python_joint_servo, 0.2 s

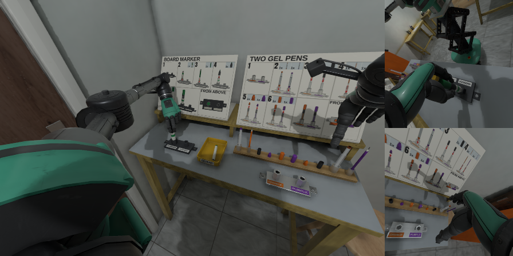R joints 105 16 -86 82 -118 82 -112, 596 32 227, 0 0 -100, 100 0 0, 96, tips 15 -12 123, 21 106 124, 4 106 125, -13 107 122, -28 104 102. L joints 91 65 -88 37 115 -113 -139, 421 565 101, 1 1 -100, 42 91 1, 17, tips 14 -31 125, 24 -62 126, 7 -63 126, -10 -43 56, -22 -42 51. Torso joints 227. Base. Camera 128 65 493, 53 62 -58, 71 -70 -10
right.servo_j([1.834, 0.273, -1.494, 1.438, -2.067, 1.438, -1.963])
right.gripper.move(0.096)
right.move_thumb(0.015, -0.012, 0.123)
right.move_index(0.021, 0.106, 0.124)
right.move_middle(0.004, 0.106, 0.125)
right.move_ring(-0.013, 0.107, 0.122)
right.move_little(-0.028, 0.104, 0.102)
left.servo_j([1.591, 1.128, -1.539, 0.641, 2.011, -1.979, -2.426])
left.gripper.move(0.017)
left.move_thumb(0.014, -0.031, 0.125)
left.move_index(0.024, -0.062, 0.126)
left.move_middle(0.007, -0.063, 0.126)
left.move_ring(-0.010, -0.043, 0.056)
left.move_little(-0.022, -0.042, 0.051)
torso.move(0.227)
base.move(0.000, 0.000, 0.000)

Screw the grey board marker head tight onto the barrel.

right.servo_j([1.834, 0.273, -1.494, 1.442, -2.068, 1.439, -1.960])
left.servo_j([1.597, 1.286, -1.575, 0.820, 2.185, -1.779, -2.069])
left.gripper.move(0.023)
left.move_thumb(0.014, -0.027, 0.125)
left.move_index(0.024, -0.067, 0.126)
left.move_middle(0.007, -0.068, 0.126)
left.move_ring(-0.010, -0.044, 0.055)
